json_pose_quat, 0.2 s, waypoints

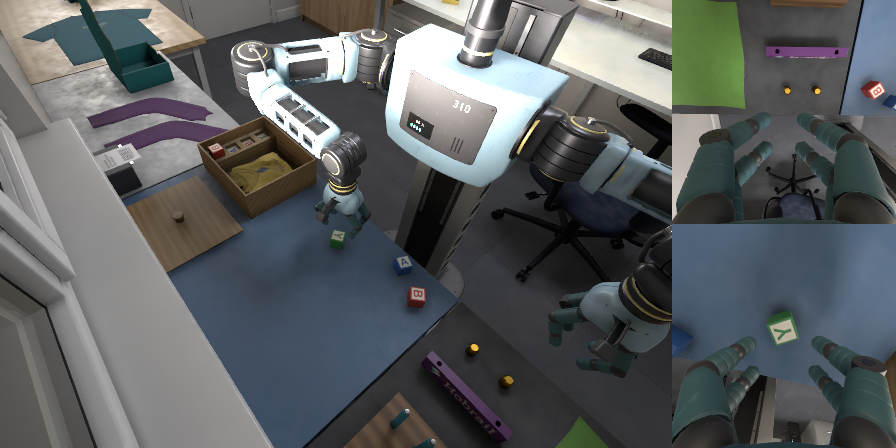R 328 -72 70, -9 -2 -100, 19 -98 0, 57, tips 19 -36 131, 19 37 131, -19 36 131, -19 -36 131. L 348 407 222, 1 0 -100, -11 -99 0, 26, tips 19 21 131, 19 -21 131, -19 -21 131, -19 21 131. Base. Camera 741 259 716, -48 -41 -78, -69 73 4
{"right": {"position": [0.328, -0.072, 0.070], "rotation": [0.006, 0.995, 0.093, -0.046], "gripper": 0.057, "thumb": [0.019, -0.036, 0.131], "index": [0.019, 0.037, 0.131], "middle": [-0.019, 0.036, 0.131], "ring": [-0.019, -0.036, 0.131]}, "left": {"position": [0.348, 0.407, 0.222], "rotation": [0.002, 0.998, -0.056, 0.004], "gripper": 0.026, "thumb": [0.019, 0.021, 0.131], "index": [0.019, -0.021, 0.131], "middle": [-0.019, -0.021, 0.131], "ring": [-0.019, 0.021, 0.131]}, "base": [0.000, 0.000, 0.000]}

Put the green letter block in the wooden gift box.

{"right": {"position": [0.328, -0.075, 0.068], "rotation": [0.002, 0.987, 0.161, -0.014], "gripper": 0.056, "index": [0.019, 0.036, 0.131], "middle": [-0.019, 0.035, 0.131], "ring": [-0.019, -0.035, 0.131]}, "left": {"position": [0.348, 0.406, 0.222], "rotation": [0.001, 0.998, -0.060, 0.004], "thumb": [0.019, 0.020, 0.131], "index": [0.019, -0.021, 0.132], "middle": [-0.019, -0.021, 0.132]}}
